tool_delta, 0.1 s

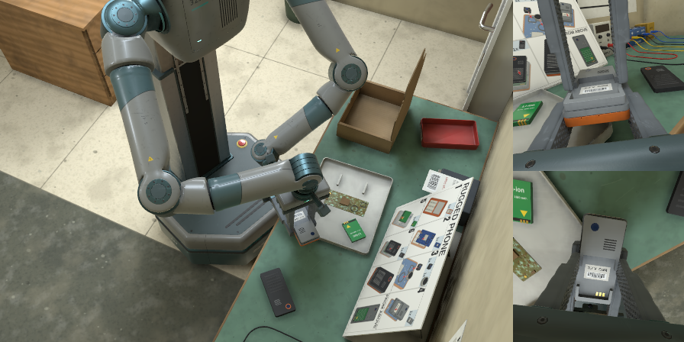R 67 1346 748, -1 100 6, -92 1 -39, 52. L 70 1379 741, 38 9 -92, -92 1 -39, 57. Camera 1428, -3 83 56, 100 4 0

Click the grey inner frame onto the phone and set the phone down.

R500503523498500500490 L514503501500504499490
